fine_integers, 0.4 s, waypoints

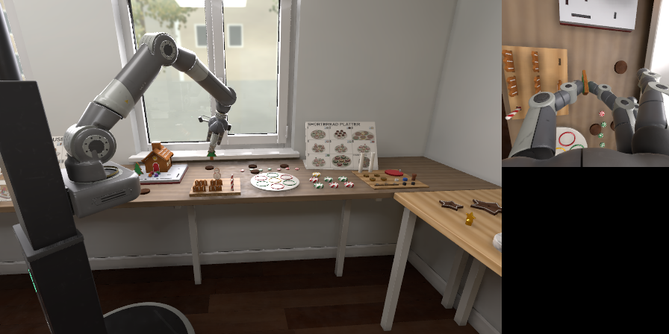R 652 134 178, -9 35 -93, 72 67 18, 2, tips 0 -14 175, 30 97 175, 0 11 178, -30 96 176. Base. Camera -187 -871 505, 71 62 -32, 66 -76 -1
65212,13401,17843,-11238,-26662,-4274,243,0,-1447,17528,3034,9738,17543,0,1126,17752,-3034,9557,17558,0,0,0

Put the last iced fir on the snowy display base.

62506,22815,18072,-11036,-26459,-5477,40,0,-1035,17364,3034,9497,17591,0,420,17448,-3034,9419,17581,4,0,-4
